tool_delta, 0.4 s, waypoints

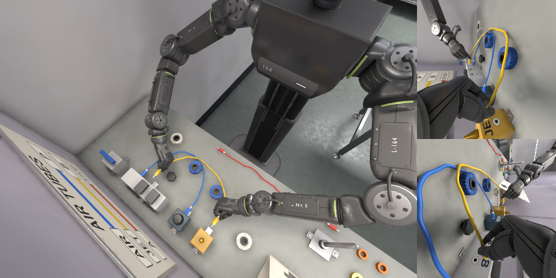R -204 775 259, -43 73 -54, 78 0 -62, 0, tips 12 30 105, 13 48 107, 5 37 56, -8 35 50, -18 34 45. L 33 777 72, -41 75 -52, 79 0 -62, 0, tips 13 -31 104, 13 -49 105, 6 -37 56, -8 -35 51, -18 -34 46. Base. Camera 851, -1 89 46, 100 1 0

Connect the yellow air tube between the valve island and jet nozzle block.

R507500513500502500500t501508498i501492498m500500500r500500500l500501499 L506500514501500501500t500497499i500504499m500500499r500500500l500500500 B500500500
